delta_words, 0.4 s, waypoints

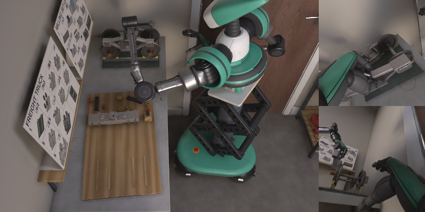R 150 1253 1427, -98 15 -14, -18 -95 24, 96, tips 15 -12 123, 21 106 124, 4 106 125, -13 107 122, -28 104 102. L -136 1101 1280, -4 100 0, 3 0 -100, 10, tips 15 -28 124, 16 -61 125, 6 -45 63, -10 -43 56, -22 -42 51. Base. Camera 1299, -1 79 61, 100 1 0

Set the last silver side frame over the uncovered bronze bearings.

R right 1 near 1 tipaway 0t500500500i500500500m500500500r500500500l500500500 L down 51 away 8 tipaway 0 close 10t500477492i504522491m500500499r500500500l501501501 B500500500
